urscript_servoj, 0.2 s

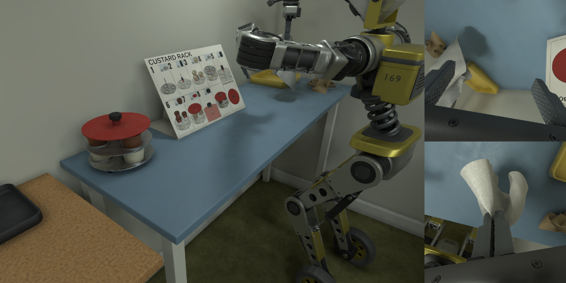R joints 132 16 -106 81 -51 94 19, 428 -48 298, 0 0 -100, 65 -76 0, 2. L joints 123 73 -115 123 -58 54 0, 387 168 187, 19 -64 -74, 69 62 -36, 100. Torso joints 350. Base. Camera -343 1077 463, 66 -59 -46, -66 -75 0
servoj([2.2963, 0.2872, -1.8544, 1.4088, -0.8834, 1.6467, 0.3337]) # right
rq_move(250) # right
servoj([2.1524, 1.2807, -2.0055, 2.1503, -1.0040, 0.9412, 0.0073]) # left
rq_move(23) # left
set_torso([0.350])
set_base([0.000, 0.000, 0.0000])

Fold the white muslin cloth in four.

servoj([2.2840, 0.2911, -1.8346, 1.4052, -0.8980, 1.6601, 0.2439]) # right
rq_move(255) # right
servoj([2.1242, 1.3252, -1.9904, 2.1699, -0.9861, 0.8837, -0.0802]) # left
